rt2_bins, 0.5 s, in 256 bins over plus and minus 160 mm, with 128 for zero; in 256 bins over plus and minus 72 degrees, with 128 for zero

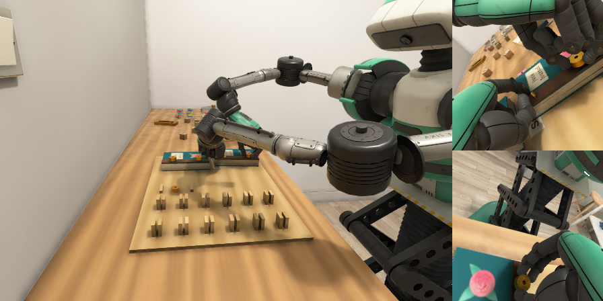R 453 -235 51, 1 0 -100, -91 42 -1, 14, tips 14 32 123, 23 62 125, 6 61 124, -10 40 63, -21 39 57. L 560 -203 23, -2 -25 -97, 8 96 -26, 0, tips 33 -78 95, 29 -110 121, 5 -40 64, -10 -37 58, -22 -38 54. Base. Camera 626 559 330, -12 -94 -32, -99 11 3

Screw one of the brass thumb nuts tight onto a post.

0 129 128 128 128 128 26 255 128 128 128 128 127 128 128 128 128 128 128 125 128 128 125 128 128 128 128 128 128 255 128 128 128 128 128 128 128 128 128 128 128 128 128 128 128 128 128 128
